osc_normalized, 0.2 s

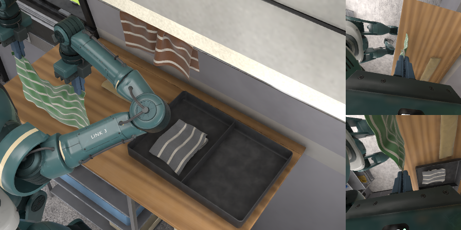R 308 -123 297, -5 0 -100, 100 -2 -5, 3. L 304 124 295, -5 0 -100, 100 0 -5, 3. Base. Camera -254 -878 1290, 50 38 -78, 60 -80 0

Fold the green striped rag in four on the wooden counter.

[-0.004, -0.060, -0.002, 0.000, 0.000, 0.000, 1.00, -0.013, -0.057, -0.001, 0.000, 0.000, 0.000, 1.00, 0.000, 0.000, 0.000]
